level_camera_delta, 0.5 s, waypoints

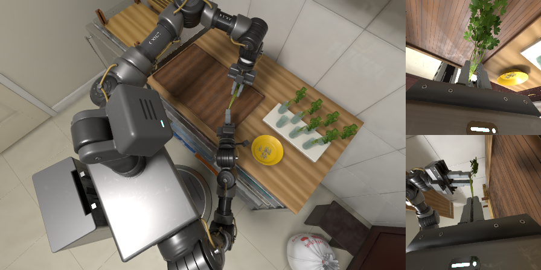R 115 799 417, 7 0 100, 0 100 0, 3. L 154 788 515, -15 93 -33, 91 0 -41, 17. Base. Camera 919, 0 93 36, 100 0 0

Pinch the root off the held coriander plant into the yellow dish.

R518507457485504477502 L531484497519518490498 B500500500
